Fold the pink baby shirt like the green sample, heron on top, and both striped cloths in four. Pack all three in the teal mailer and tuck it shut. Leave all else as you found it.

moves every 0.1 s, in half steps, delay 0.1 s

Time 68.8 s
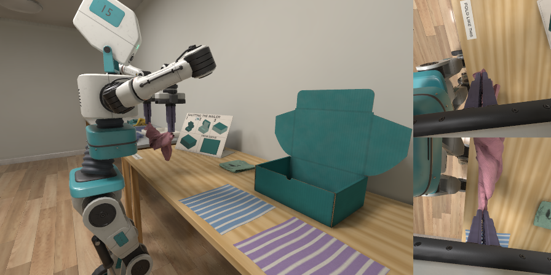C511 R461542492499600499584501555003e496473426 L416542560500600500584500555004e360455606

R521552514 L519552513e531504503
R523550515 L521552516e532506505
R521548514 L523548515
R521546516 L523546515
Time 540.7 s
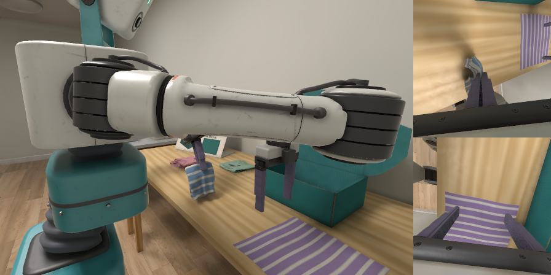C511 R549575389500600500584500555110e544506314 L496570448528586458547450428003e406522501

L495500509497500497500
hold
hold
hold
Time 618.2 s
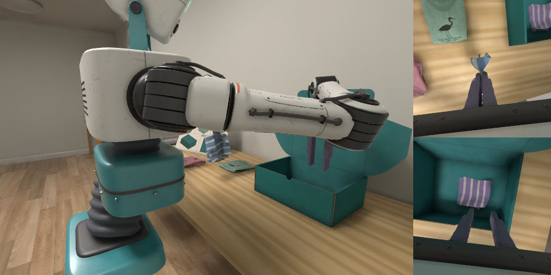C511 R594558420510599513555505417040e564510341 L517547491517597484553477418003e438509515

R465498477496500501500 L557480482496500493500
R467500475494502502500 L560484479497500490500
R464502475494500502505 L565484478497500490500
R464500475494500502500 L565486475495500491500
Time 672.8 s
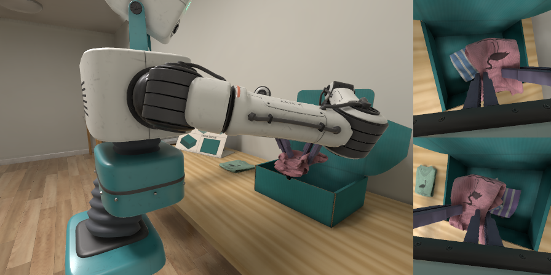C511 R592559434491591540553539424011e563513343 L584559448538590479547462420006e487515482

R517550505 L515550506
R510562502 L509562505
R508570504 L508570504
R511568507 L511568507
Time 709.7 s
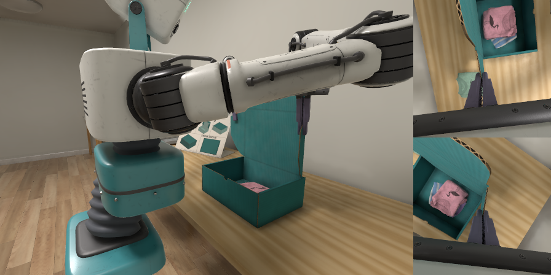C511 R577528416514597519584498445002e563483331 L538528502514598487416505446004e457486508

hold
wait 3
L501500502500500497505
L500500500500498497500
L499500498500494497500
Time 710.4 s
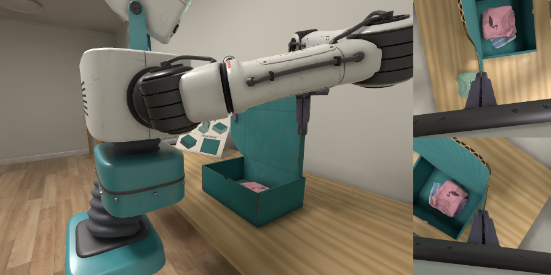C511 R577528416514597519584498446002e563483330 L538528502514598487416504446002e457486508

L496500495499488498500
R500500497497502500500 L494500492499478498500
L490500490497472497500
L490500490497470497500
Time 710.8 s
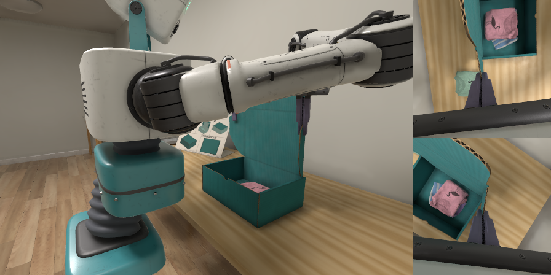C511 R577528416515597519584498445002e563483330 L536528501516598488424504435003e454487510

L491500489497470497500
L491500489497472497500
R497500500496504501500 L490502488497472497500
R496500501498508501500 L491502486499470496500
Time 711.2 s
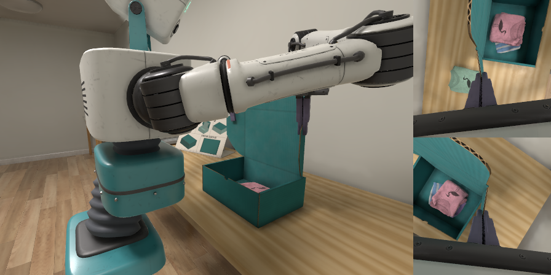C511 R577528416515597519583498445002e563482331 L534528499519598491439504421003e450487511

R496502501498510501500 L493502488499470496500
R496502501498510501500 L494502487497470497500
R494502502498510501500 L494502487497470497500
R494500502500510500500 L494502487499470496500
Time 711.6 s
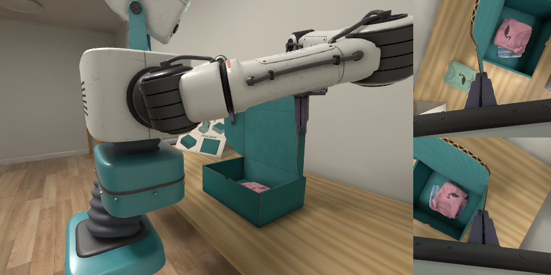C511 R577528416516597518580498440002e563482331 L532528496521598494456505410003e448487512

R493500504500512500500 L496502485499470496500
R493500504500514500500 L496502485500470497500e493492501
R491502502500514500500 L496502483499470496500e493490501
R490502503500514500500 L496502483499470496500
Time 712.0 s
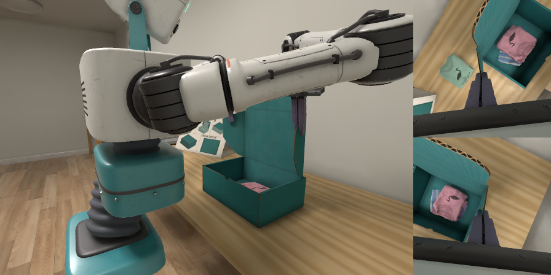C511 R575529417519597517573498431002e563482332 L531528492524597500480505402003e446486513

R490500503500514500500 L497502484499470496500
R490502503502514499500 L497502484499470496500
R491502502502514499500 L498504481499470496500
R493502504502514499500e497488505 L498504481499472496500
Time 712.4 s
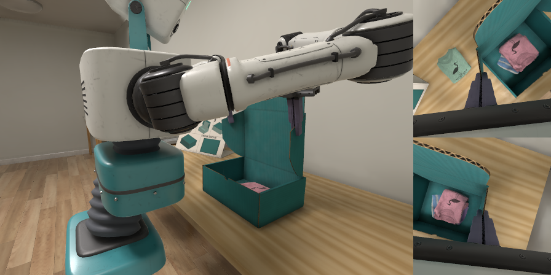C511 R573529417522596517565499424002e562481333 L530529488526596505503504400003e446485512

R491502505502514499500e497488505 L499504483499472496500
R490502503502514499500 L499504483499472496500
R491502502502512499500 L502504483499472496500
R493502504502512499500 L502504483499470496500
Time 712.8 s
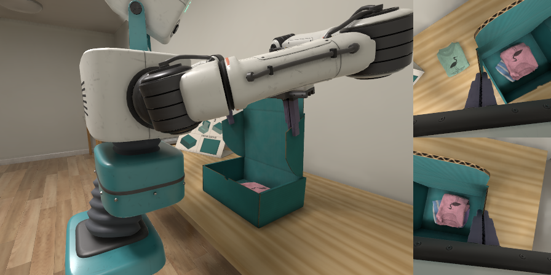C511 R571530418525595516556499417002e562479334 L529529484528596510525503403003e447485512

R493502504502512499500 L502504483499470496500
R493502504502512499500 L503504485498472494500
R493502504503512497500 L503504485498472494500
R491502502503512497500 L505504483499472493500
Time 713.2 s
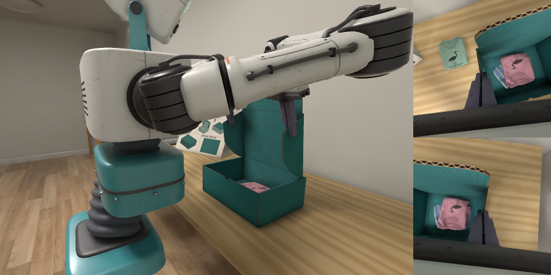C511 R569530419528595516548501412002e562479335 L529530481528595516546501411003e450484511

R491504502503510497500 L503504482499472493500
R490504500505508496500 L502504483499472493500
R490504500503508497500 L501504486499476493500
R493502501503506497500 L502504490499484496500
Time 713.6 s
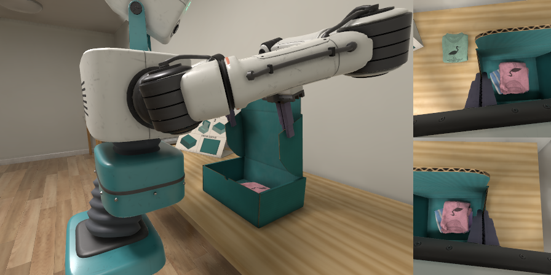C511 R568531419532593517541502409002e562479335 L530531477529593522564498423003e453483509

R496502501 L502502493499492496500e505494496
hold
hold
hold
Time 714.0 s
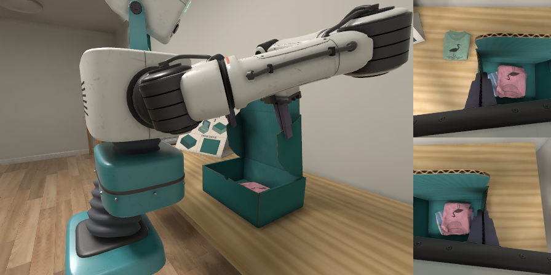C511 R567531419533593517539503408002e562479335 L530531476529593523568496427003e454482509

R503500503 L503502500 B499500500
R507500505 L508502504 B497500500
R511500507 L512502505500500500500 B494500500
R513500510 L518502509 B491500500
R517500512 L519502510 B489500500
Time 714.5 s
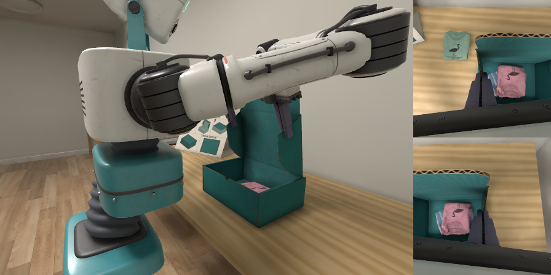C511 R567531419533593517539503408002e560479335 L530531476529593523569497427003e453482507

R520500515 L521502514 B487500500
R523500515 L523502515 B486500500
R523500515 L524502514 B486500501
R524500517 L525502515 B486500501
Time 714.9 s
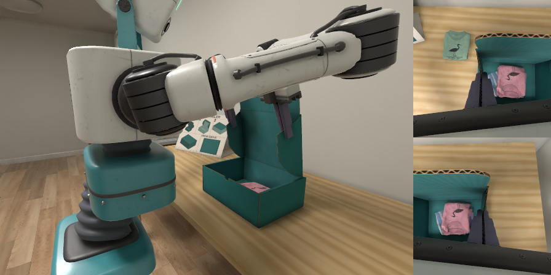C511 R567531419533593517539503408002e555480334 L530531476529593523568497427003e450483503

R524500517 L525502515 B485500500
R521500516 L523502515 B486500500
R519500513 L520502512 B488500500
R517500512 L519502510 B489500500
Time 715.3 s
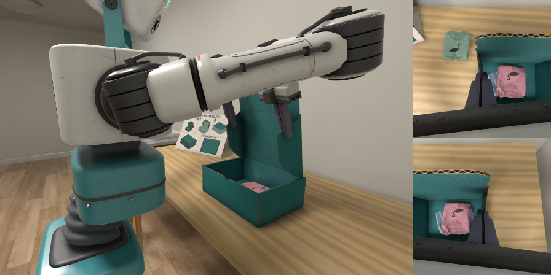C511 R567531419533593517539503408002e550480333 L530531476529593523568497427003e447483499

R514500511 L516502510 B491500500
R509500508 L511502507 B494500500
R507500505 L508502504 B496500500
hold
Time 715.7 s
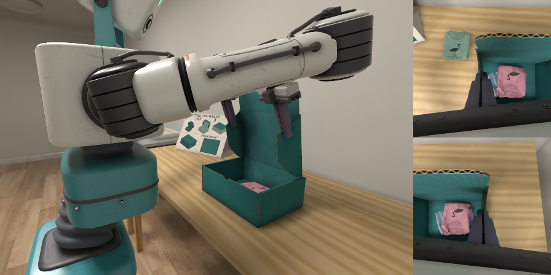C511 R567531419533593517539503408002e547480333 L530531476529593523568497427003e446483497

hold
L500502500
R499502498502500499500 L499504498502500499500
R495506497503500495500 L495506497503500495500
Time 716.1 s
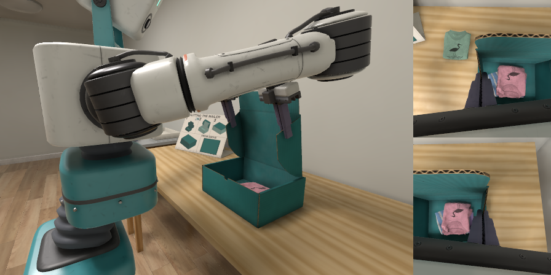C511 R567531419533593517539503408002e547480333 L530531476529593523568497427003e445483496

R488512492507500489500 L488512492507500489500
R483518488510500484500 L483518488510500484500
R481520487510500484500 L480522485510502484500
R481520487511500486500 L480522485511502486500
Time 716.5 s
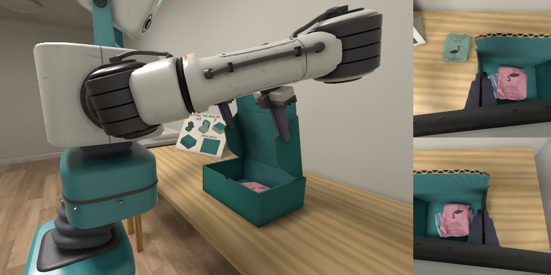C511 R564534417542588523540505408002e548482327 L527534474539588529568494427003e440485499

R480520488511500486500 L479522486511502486500
R479522486509498485500 L479524486510502487500
R481522487509498485500 L480524488510502487500
R481524487509498485500 L481526490510502487500
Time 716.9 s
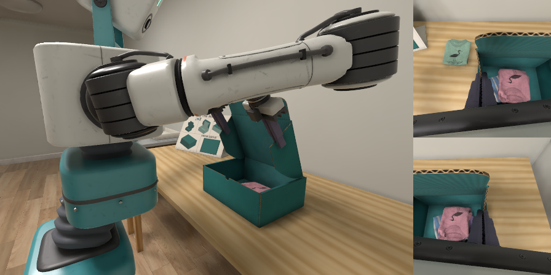C511 R559539414553579530541507409002e548486322 L522538471550579536566493425003e436489502

R484524487507496484500 L481526490510502487500
R484526487507494484500 L482526491511504488500
R486526486506494485500 L482526491511504488500
R487526487506496485500 L484528493513504487500
